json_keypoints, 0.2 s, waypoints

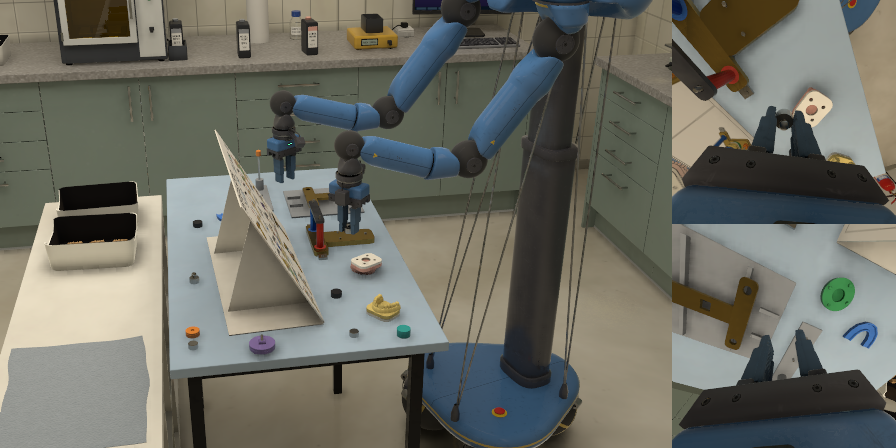R 600 -308 106, 0 0 -100, 94 34 0, 33. L 585 92 108, 0 1 -100, -55 83 1, 24. Base. Camera 1485 1910 1065, -39 -82 -42, -90 43 0
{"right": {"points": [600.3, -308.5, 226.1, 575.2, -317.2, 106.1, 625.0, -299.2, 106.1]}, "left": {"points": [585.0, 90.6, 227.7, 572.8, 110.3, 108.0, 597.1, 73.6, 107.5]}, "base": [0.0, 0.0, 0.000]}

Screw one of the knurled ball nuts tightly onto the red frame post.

{"right": {"points": [600.2, -308.6, 226.1, 575.2, -317.2, 106.1, 624.9, -299.2, 106.1]}, "left": {"points": [602.5, 49.4, 245.3, 595.6, 57.8, 125.4, 608.2, 42.0, 125.3]}, "base": [0.0, -0.1, 0.000]}
